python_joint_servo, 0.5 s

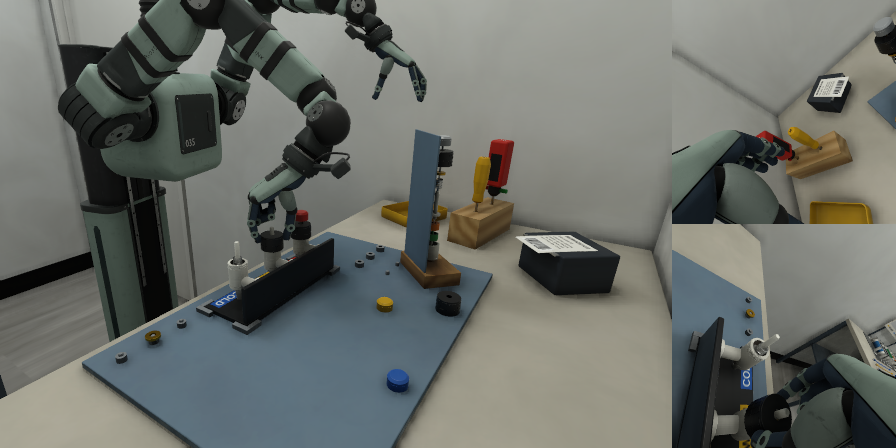R joints 135 -3 10 93 54 -69 112, 430 -264 109, 0 1 -100, -85 -53 0, 20, tips 12 16 104, 12 61 106, 5 37 54, -8 35 48. L joints 159 4 27 87 30 -34 -6, 571 115 319, 0 0 -100, -100 0 0, 81, tips 13 10 103, 18 -89 104, 3 -89 105, -11 -90 102. Torso joints 650. Base. Camera 691 -817 352, -25 91 -34, 96 27 2
right.servo_j([2.348, -0.059, 0.169, 1.619, 0.938, -1.202, 1.956])
right.gripper.move(0.020)
right.move_thumb(0.012, 0.016, 0.104)
right.move_index(0.012, 0.061, 0.106)
right.move_middle(0.005, 0.037, 0.054)
right.move_ring(-0.008, 0.035, 0.048)
left.servo_j([2.767, 0.068, 0.469, 1.518, 0.527, -0.595, -0.109])
left.gripper.move(0.081)
left.move_thumb(0.013, 0.010, 0.103)
left.move_index(0.018, -0.089, 0.104)
left.move_middle(0.003, -0.089, 0.105)
left.move_ring(-0.011, -0.090, 0.102)
torso.move(0.650)
base.move(0.000, 0.000, 0.000)

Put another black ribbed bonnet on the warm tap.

right.servo_j([2.395, -0.101, 0.173, 1.699, 0.894, -1.102, 1.856])
right.gripper.move(0.026)
right.move_thumb(0.012, 0.011, 0.104)
right.move_index(0.012, 0.066, 0.106)
right.move_ring(-0.008, 0.034, 0.049)
left.servo_j([2.769, 0.070, 0.469, 1.521, 0.527, -0.593, -0.109])
